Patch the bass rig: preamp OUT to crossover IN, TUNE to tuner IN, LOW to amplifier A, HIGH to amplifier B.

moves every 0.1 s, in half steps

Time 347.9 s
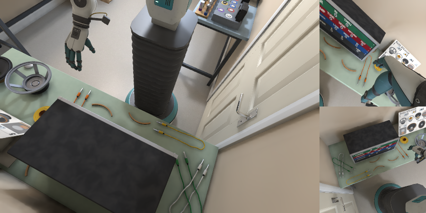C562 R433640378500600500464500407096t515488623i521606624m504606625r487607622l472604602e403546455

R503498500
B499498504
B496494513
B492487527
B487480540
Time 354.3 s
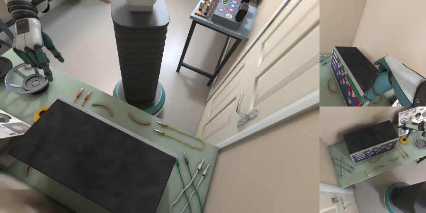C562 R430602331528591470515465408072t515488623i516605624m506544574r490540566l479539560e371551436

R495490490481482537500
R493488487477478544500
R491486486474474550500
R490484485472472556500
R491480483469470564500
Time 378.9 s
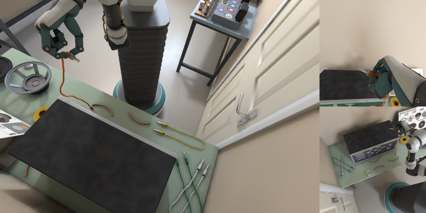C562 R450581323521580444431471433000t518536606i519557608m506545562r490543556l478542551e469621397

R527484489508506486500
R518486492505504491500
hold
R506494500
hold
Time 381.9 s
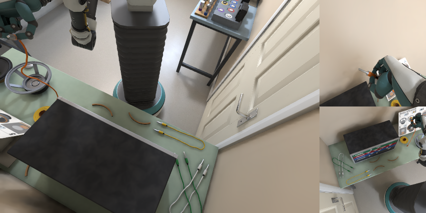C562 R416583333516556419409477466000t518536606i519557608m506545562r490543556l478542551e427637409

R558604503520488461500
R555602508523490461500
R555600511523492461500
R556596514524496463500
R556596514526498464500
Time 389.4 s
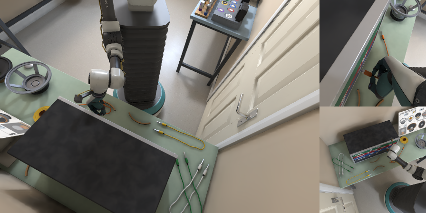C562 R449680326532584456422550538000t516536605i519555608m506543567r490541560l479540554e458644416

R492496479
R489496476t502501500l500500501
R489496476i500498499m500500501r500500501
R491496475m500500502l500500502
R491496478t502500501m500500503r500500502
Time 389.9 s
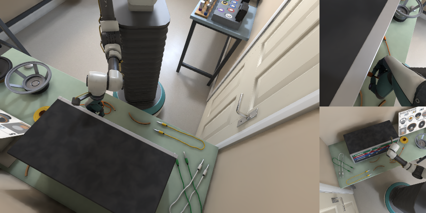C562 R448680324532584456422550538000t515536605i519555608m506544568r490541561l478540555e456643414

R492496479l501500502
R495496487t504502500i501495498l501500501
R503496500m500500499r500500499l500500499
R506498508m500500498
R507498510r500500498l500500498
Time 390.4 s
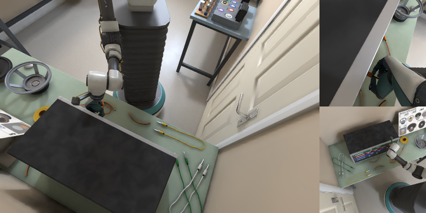C562 R448680324532584455422550538000t515535605i519556609m507544569r490541561l478540555e456643414

R506496508t504502500i501496498
R506496506t502498501i500503499m500500502r500500502l501500501
Rt501493502i499510499m500500505r500501503l500500503
Rt500492501i498511499m500500505r500500504
Ri499509500m500499503
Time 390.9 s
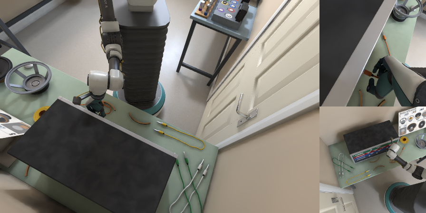C562 R449680325532584455422550538010t518529607i518564607m507544573r490541564l478540557e457644415

Rm500500502l500500502
Rr500499501
Rt500499500r500499501
Rl501499501
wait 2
R500490508
R499484516
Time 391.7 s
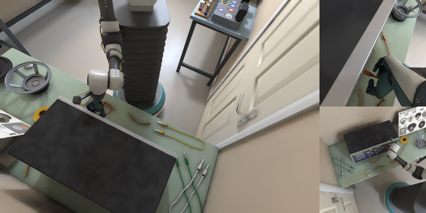C562 R449679325532584456422550538014t517527607i518567608m507544574r490540566l479539560e457644415

R499476524
R497470530499498501500
R488470527500490506500
R477474522500478511500
R469482518502468516500
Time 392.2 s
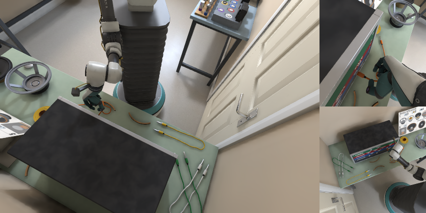C562 R446674331532585458417546530014t517527607i518567608m507544574r490540566l479539560e456646419

R465488519503464520500
R464492521503462520500
R464498521503462520500
R464500521503462520500
R465504522505462521500
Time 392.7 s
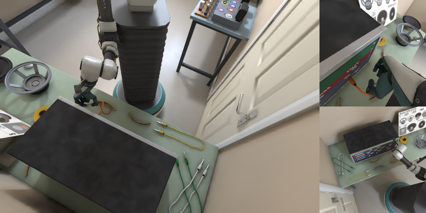C562 R437673335529591471405532504014t517527607i518567608m507544574r490540566l479539560e451650424

R467508521506462520500
R468510519506462520500
R469512518506464520500
R469512518506464522500
R471514516506464522500
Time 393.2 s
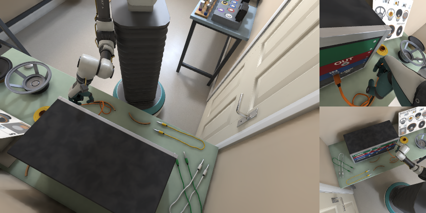C562 R428677340520597484404516476014t517527607i518567608m507544574r490540566l479539560e446653430

R472514515508462521500
R473514513506462520500
R472512512506462520500
R473514511506462520500
R475512509506464520500
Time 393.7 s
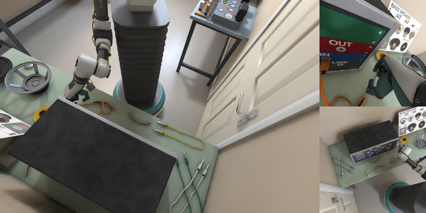C562 R421681343508599494414504448014t517527607i518567608m507544574r490540566l479539560e440655436

R475512509506464522500
R476512508506464522500
R476514508508462521500
R475514506508464521500
R476514508508464521500
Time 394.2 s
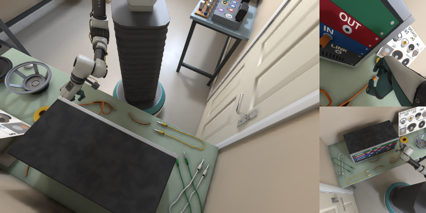C562 R414685345492600500434494425014t517527607i518567608m507544574r490540566l479539560e435656441

R478512506506464522500
R479512508506464522500
R479512508508464521500
R480512506508464521500
R479512505508464521500
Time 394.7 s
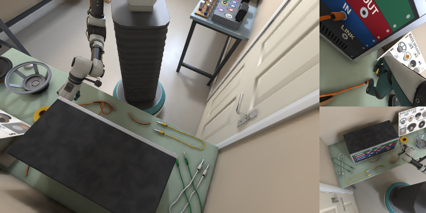C562 R408688346474597501460490409014t517527607i518567608m507544574r490540566l479539560e429657446

R480512506506464522500
R480512506506464522500
R483512506506464522500
R483512506506464522500
R483514506506464522500
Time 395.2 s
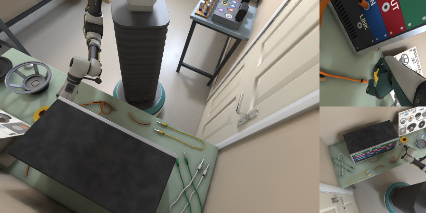C562 R403691347457590496490491401014t517527607i518567608m507544574r490540566l479539560e424657451

R483514506508464524500
R483514506508464524500
R483512506506466522500
R485510507505468521500
R489510506503474517500
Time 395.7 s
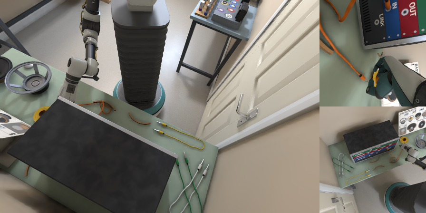C562 R398695348444582487518497402014t517527607i518567608m507544574r490540566l479539560e419656456

R493506504503480514500
R496504502503486508500
hold
hold
R501498501
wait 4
R501496499
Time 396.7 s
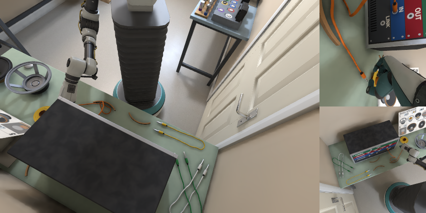C562 R397696348441579484526500403014t517527607i518567608m507544574r490540566l479539560e417655458

hold
hold
R501498499
hold
hold
R497508497500500503500
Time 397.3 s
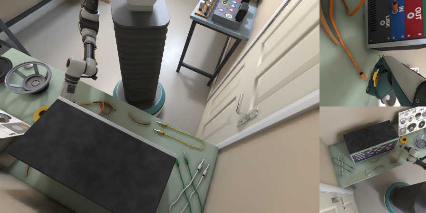C562 R397696348441579484526500403014t517527607i518567608m507544574r490540566l479539560e417655458

R493520496499500504500
R490532496499502504500
R491538497499502504500
R496536499
R500530500
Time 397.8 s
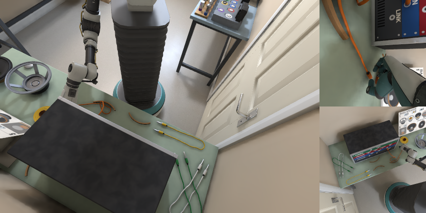C562 R395704347438577484525500403014t517527607i518567608m507544574r490540566l479539560e419656456

R503522500499500501500
R503516500
R501508501
hold
R501500501
Rt500505500i500495500
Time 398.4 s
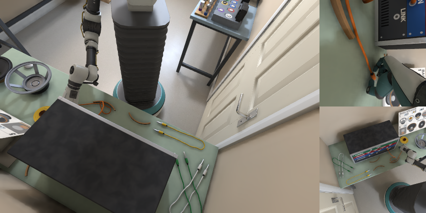C562 R395707347438577484525500403014t517527606i518567607m507544574r490540566l479539560e420656456

hold
hold
Ri501495500
hold
Rt501501500i501495500
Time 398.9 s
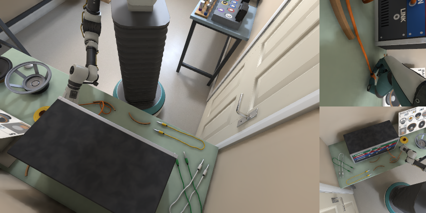C562 R395707347438577484525500403006t517532606i518562608m507544574r490540566l479539560e420656456

Rt500502500i500495500
Rt500503500i500495500
Rt500499500i499500500
Rt501503498i501496498m500500499r500500499l500500499
Rt502508495i502492495m500500497r500500497l500500497
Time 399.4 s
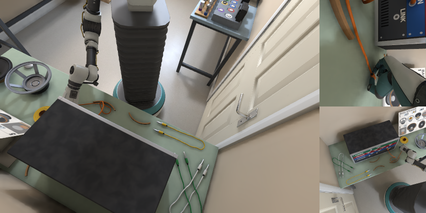C562 R395707347438577484525500403004t517533606i518559608m507544574r490540566l479539560e420656456

Rt502511494i502490494
Rt501510495m500500497r500500497l501500497
R501494501t501511495i502489494m500500497r500500497l501501497
R501486501m500500497
R501474501t501509496i502490495m500500497r500500497l500500498
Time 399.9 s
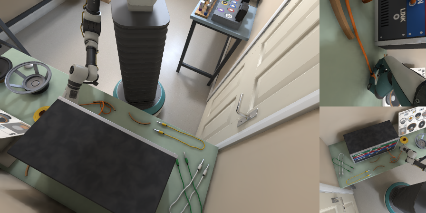C562 R395706347438577484525500403002t518534606i519559607m507544569r491540561l479540555e420656456

R501466501t500505498i501494497m500500497r500500497l500500498
R501462501t500504498i500495498m500500497l500500498
R501466501m500500497r499501498l500501498
R503476500m500500497
Rl500501499
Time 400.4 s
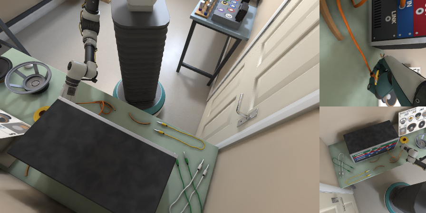C562 R395699347438577484525500403002t518534606i518558608m507544565r490540557l479540552e418655457

Rm500501498r500501499l500501499
R501496499
hold
R497486492499502501500t500507497i501492496r500502500
R491470478497506503500t501510495i502489494
R483446459493512504500r500502499
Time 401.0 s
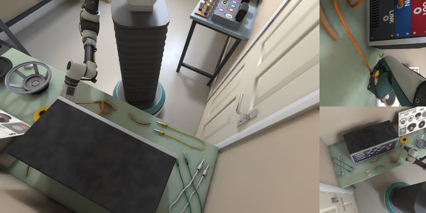C562 R394697346437576484524499403003t518534606i518558608m507545563r490542557l478541551e418655455

R477424443490516505500t501512495i502488494
R473406436489520506500
R471394437487522507500
R473390447486522506500
R476386455486520503500
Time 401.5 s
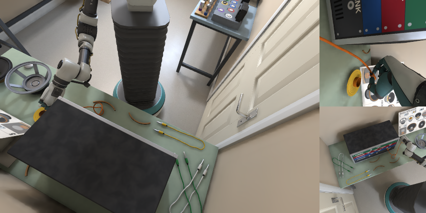C562 R387677332432572488509491401003t517534607i518558608m507545563r490543556l478541551e418652441

R484380465486518500500
R492376476486512500500
R511382497489502497500
R536392520490488496500
R561412541496476493500
